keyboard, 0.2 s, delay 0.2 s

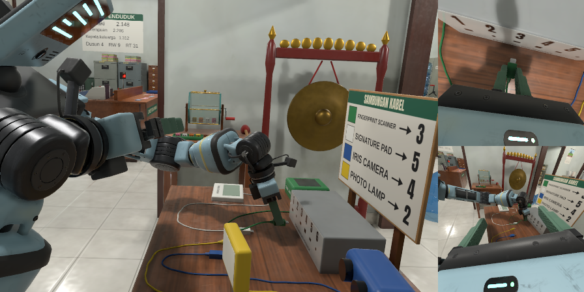R -113 96 505, 33 7 94, 90 -33 -29, 110. L 175 376 851, 38 92 1, 1 0 -100, 18. Camera 428, 1 21 98, 100 -4 0

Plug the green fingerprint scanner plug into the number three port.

L> d13 x17
